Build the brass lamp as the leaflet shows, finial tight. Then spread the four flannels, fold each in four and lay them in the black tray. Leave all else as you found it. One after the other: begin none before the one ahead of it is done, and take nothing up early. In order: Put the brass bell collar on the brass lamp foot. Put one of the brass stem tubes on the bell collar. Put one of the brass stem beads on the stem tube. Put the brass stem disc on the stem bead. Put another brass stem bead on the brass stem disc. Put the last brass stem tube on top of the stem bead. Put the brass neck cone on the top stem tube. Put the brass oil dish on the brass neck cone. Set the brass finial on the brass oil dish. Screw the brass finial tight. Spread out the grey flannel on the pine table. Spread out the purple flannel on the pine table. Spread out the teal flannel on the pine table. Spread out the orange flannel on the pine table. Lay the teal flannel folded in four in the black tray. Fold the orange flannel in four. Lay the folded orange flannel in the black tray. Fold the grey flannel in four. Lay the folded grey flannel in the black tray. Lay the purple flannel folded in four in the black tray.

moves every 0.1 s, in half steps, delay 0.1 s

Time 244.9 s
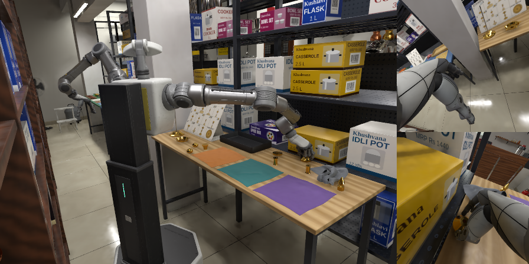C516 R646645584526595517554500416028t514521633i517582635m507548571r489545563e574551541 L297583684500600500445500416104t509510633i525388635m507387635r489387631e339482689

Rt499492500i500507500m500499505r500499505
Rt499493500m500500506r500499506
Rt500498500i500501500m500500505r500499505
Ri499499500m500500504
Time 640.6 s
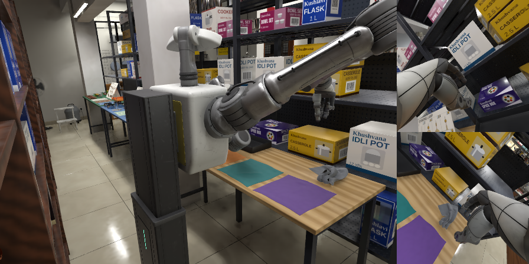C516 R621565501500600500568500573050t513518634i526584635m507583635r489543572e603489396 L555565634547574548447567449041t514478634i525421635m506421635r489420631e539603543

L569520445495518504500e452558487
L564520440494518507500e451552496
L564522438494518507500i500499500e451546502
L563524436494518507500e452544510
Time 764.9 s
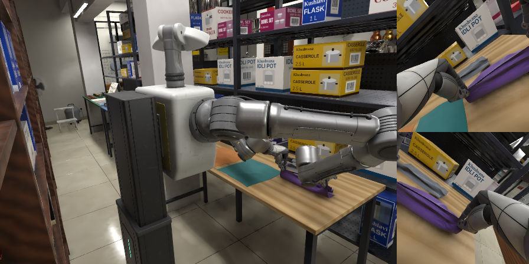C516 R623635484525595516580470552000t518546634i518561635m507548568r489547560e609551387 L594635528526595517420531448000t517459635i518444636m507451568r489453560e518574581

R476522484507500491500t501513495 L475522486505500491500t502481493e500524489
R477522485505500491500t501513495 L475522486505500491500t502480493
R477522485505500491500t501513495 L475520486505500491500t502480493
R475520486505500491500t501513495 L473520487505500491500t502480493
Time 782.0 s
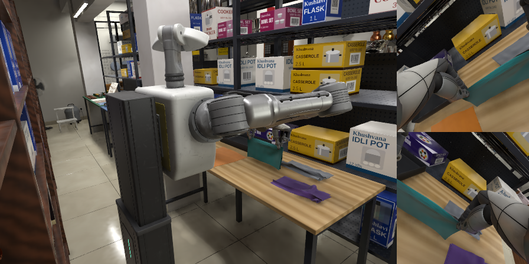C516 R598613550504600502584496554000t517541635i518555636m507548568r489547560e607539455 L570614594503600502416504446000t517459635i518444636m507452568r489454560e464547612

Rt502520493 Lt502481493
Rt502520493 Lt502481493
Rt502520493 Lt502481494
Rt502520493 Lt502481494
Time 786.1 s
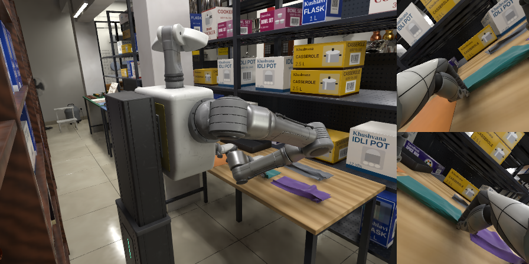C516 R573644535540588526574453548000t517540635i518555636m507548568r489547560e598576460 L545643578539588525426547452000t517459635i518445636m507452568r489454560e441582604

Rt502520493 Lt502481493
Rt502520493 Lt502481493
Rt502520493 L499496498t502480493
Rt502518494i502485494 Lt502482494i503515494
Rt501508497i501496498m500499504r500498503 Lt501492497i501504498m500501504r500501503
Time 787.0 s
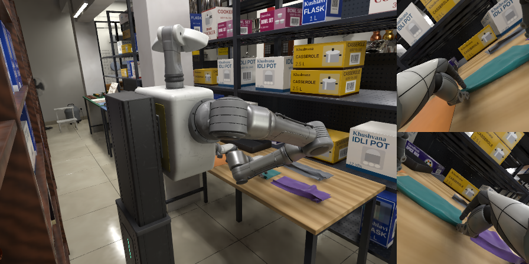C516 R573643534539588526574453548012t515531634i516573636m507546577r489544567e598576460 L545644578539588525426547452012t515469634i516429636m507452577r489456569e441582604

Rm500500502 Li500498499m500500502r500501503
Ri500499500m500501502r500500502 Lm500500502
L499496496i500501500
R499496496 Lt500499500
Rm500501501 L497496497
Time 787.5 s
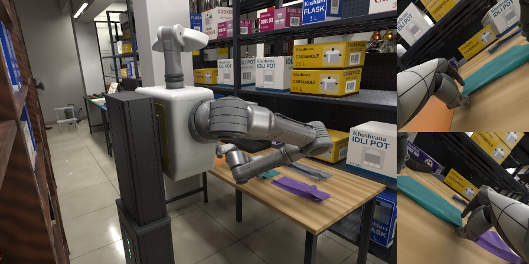C516 R573643534539588526574453548016t515528634i516574635m507546579r489543571e598576460 L545643578539588525426547452017t515473634i516426635m507453580r489457571e441582604

R499496496 L497494497
hold
hold
hold
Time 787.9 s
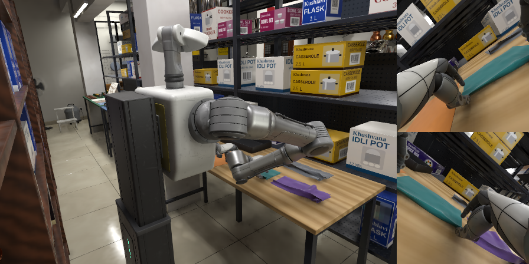C516 R573643534539588526574453548016t515528634i516574635m507547580r489543571e598575460 L545643578539588525426547452016t515472634i516427635m507453580r489457571e440582604

hold
R493494494498500501500 L493496494
R487492490497500503500 L487492490499500503500
R481486486497500508500 L481486486496500506500
R479480485494500511500 L481480484494500511500e498474512
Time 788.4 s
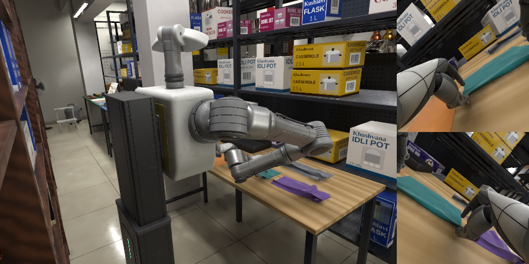C516 R571641533537590524575456549016t515528634i516574635m507547580r489543571e598575460 L542641576537590524425544451016t515472634i516427635m507453580r489457571e439581604

R481474486491500514500 L482474488491500516500e506462515
R487470490488500518500 L487470490488500520500
R491468493487500520500 L493466492487500520500
R496464495488500518500e519464488 L495464493488500518500
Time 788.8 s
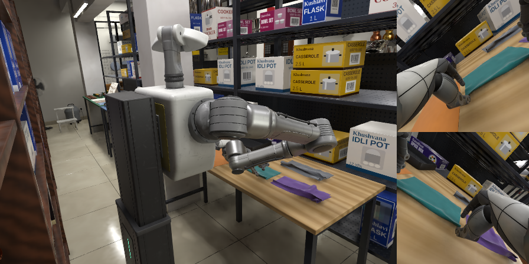C516 R567636530525596516580471552016t515528634i516574635m507547580r489543571e601571457 L539636574525596516420530448016t515472634i516427635m507453580r489457571e440572607

R501462497491500514500e516462492 L499462498491500516500
R505462502493500514500e513466490 L505462502493500514500
R508464503493500514500e515466488 L508462503492500512500
R510464503492500512500e512466491 L510462503492500512500
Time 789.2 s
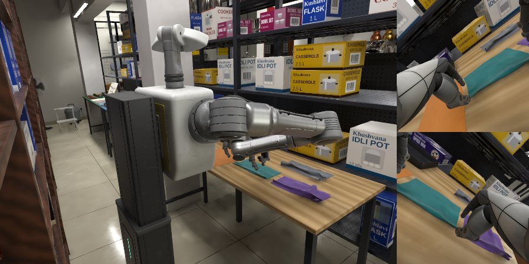C516 R568628531514599509583483554016t515528634i516574635m507547580r489543571e604563455 L539628575515598509417517447016t515472634i516427635m507453580r489457571e443563610

R508462503492500512500 L508462503493500514500
R508462503494500511500 L508462503494500511500
R507470502495500509500 L507468502495500509500
R504478500496500506500 L504478500496500506500
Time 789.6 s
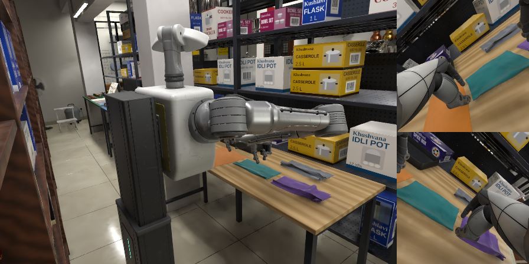C516 R569621532506600504584493554016t515528634i516574635m507547580r489543571e606557453 L541621575506600504416507446016t515472634i516427635m507453580r489457571e446555612

L502488499
R499496498 L501494497501500502500
R499498498
L499498498500500500500
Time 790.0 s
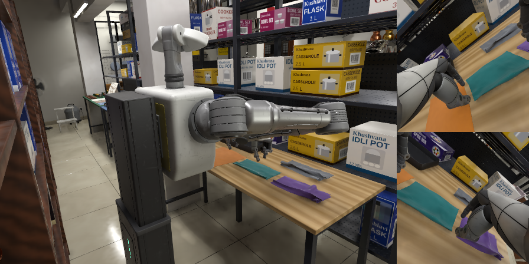C516 R569620532505600503584495554016t515528634i516574635m507547580r489543571e607556453 L541620576504600503416505446016t515472634i516427635m507453580r489457571e447554612

hold
hold
hold
B500506500
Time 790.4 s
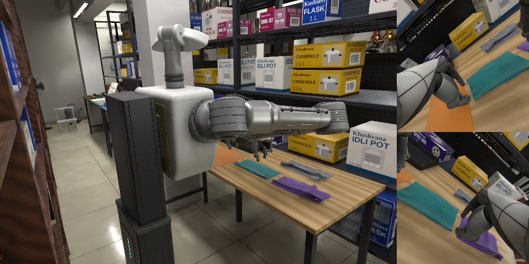C516 R569620532505600503584494554016t515528634i516574635m507547580r489543571e607556453 L541620576505600503416505446016t515472634i516427635m507453580r489457571e446553612

B500516500
B500528500
B500538500
B500547500
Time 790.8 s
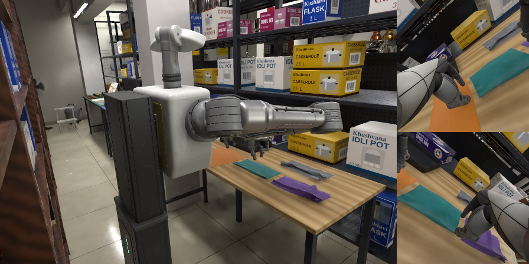C516 R564620541504600503584494554016t515528634i516574635m507547580r489543571e601556463 L536619584504600503416506446016t515472634i516427635m507453580r489457571e440553621

L496500501 B500554500
B500558500
B500560501
B499560501
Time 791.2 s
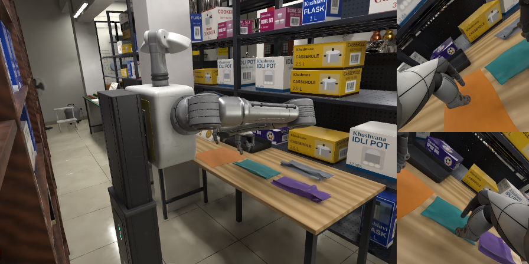C516 R550620562505600503584494554016t515528634i516574635m507547580r489543571e587556484 L522620606505600503416505446016t515472634i516427635m507453580r489457571e426554642

B499559500
B500554500
B500548500
B500539500
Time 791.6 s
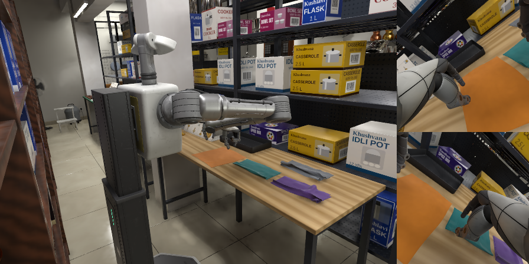C516 R536620583505600503584494555016t515528634i516574635m507547580r489543571e574556503 L508620627505600503416506446016t515472634i516427635m507453580r489457571e413554662

B500530500
B500519501
hold
hold
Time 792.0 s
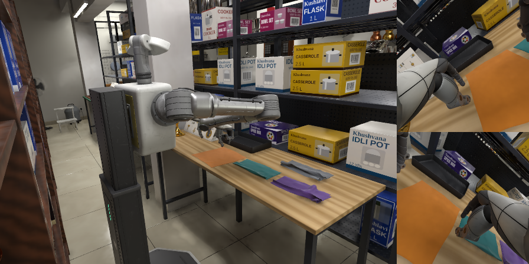C516 R531620590505600503584494555016t515528634i516574635m507547580r489543571e569556511 L503620634505600503416506446016t515472634i516427635m507453580r489457571e409554670

hold
hold
hold
hold
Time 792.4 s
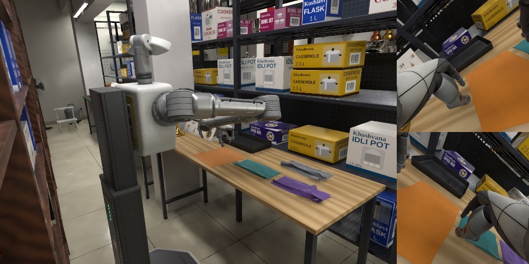C516 R532620590505600503584494555016t515528634i516574635m507547580r489543571e569556511 L503620633505600503416505446016t515472634i516427635m507453580r489457571e408554669

hold
hold
hold
hold
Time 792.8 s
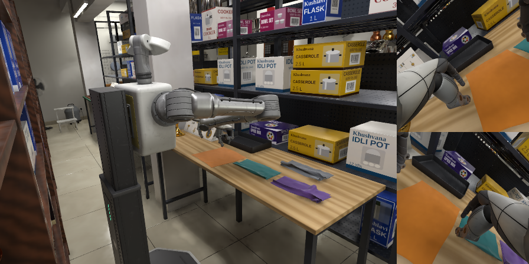C516 R532620590505600503584494555016t515528634i516574635m507547580r489543571e569556511 L503620634505600503416506446016t515472634i516427635m507453580r489457571e408554669

R500508500 L503508501
R503518503498502501500 L506518504499502503500
R508530503499504503500 L513530506499504503500
R510538504499506503500 L516536509499504503500
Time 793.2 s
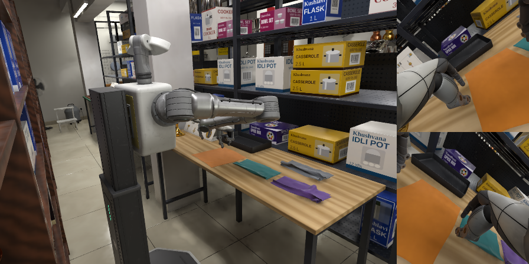C516 R532624591504600502584496553016t515528634i516574635m507547580r489543571e569559511 L505624635503600502415504447016t515472634i516427635m507453580r489457571e409556669

R510542504499506503500 L516540509499504503500
R509542505499504503500e494522502 L516540509499504503500
R507542506499504503500e493520505 L516542509499506503500
R509542505499504503500e493524503 L516542509499506503500
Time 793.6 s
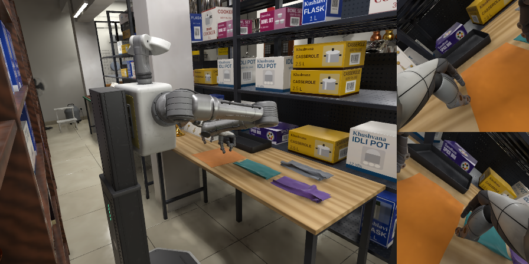C516 R535633592502600500587498550016t515528634i516574635m507547580r489543571e567564512 L509633637501600501413501450016t515472634i516427635m507453580r489457571e412561669

R508542503501504502500e494524500 L514542507499504503500
R505540502e492526501 L508540503
R500532500501502502500 L502532499
R499522498 L499522498
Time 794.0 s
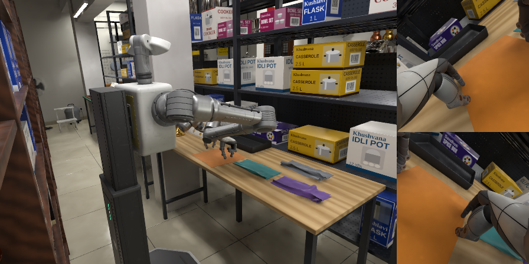C516 R536642594500600500588500548016t515528634i516574635m507547580r489543571e566569512 L511642639499600500412500452016t515472634i516427635m507453580r489457571e414565668

R499510496 L501512497
L499502498500500500500
hold
R501498497
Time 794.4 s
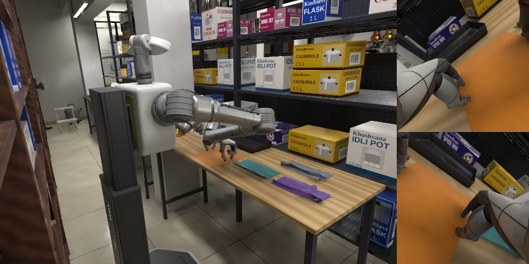C516 R536644593500600500588500548016t515528634i516574635m507547580r489543571e565570512 L511644639499600500412500452016t515472634i516427635m507453580r489457571e414567668

hold
R499502498 L501502497
R499504498 L501504497
R499508498 L499508498
R499510498 L499510496
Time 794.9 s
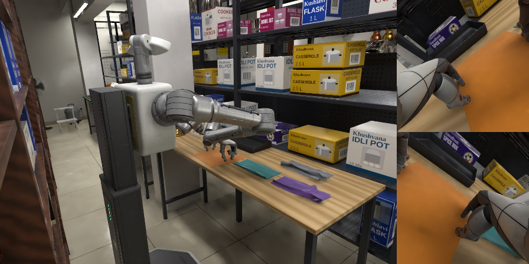C516 R536645593500600500588500548016t515528634i516574635m507547580r489543571e565571512 L511645639499600500412500452016t515472634i516427635m507453580r489457571e414568667

R499510498 L499508496
R499506498 L499506498
R499504496
Rt500505499i500495499m500500499r500500499
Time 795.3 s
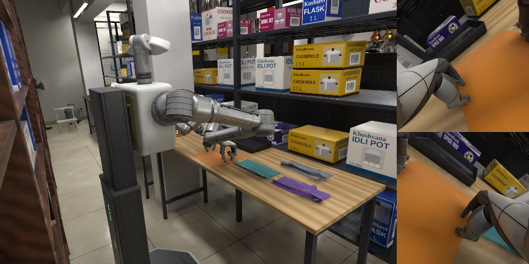C516 R536646593500600500588500548016t515528634i516574635m507547580r489543571e565572512 L511646639500600500412500452016t515472634i516427635m507453580r489457571e414569667

Rt500509498i501490498m500500496r500500497
Rt501512497i502488497
Rt500509498i501492498m500500496r500500497
Rt499503500i500498500m500500497r500500497
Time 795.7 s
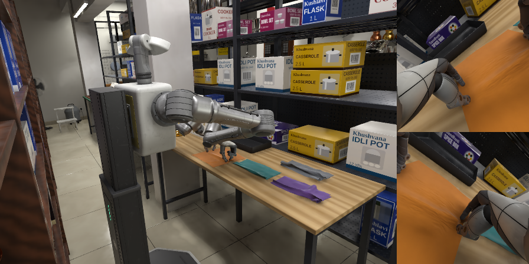C516 R536647593500600500588500548001t517538631i518563633m507547576r489543568e565573512 L511646639500600500412500452016t515472634i516427635m507453580r489457571e414569667

Rt499498501i499502501m500500497r500500497
Rt499498501m500500497r500500497 Lt500498500
R497500497t499504499i500496499m500500497r500501497 L496504495t501495500i500504500
R493500494t500507498i501493498m500500497r500501497 L491504495
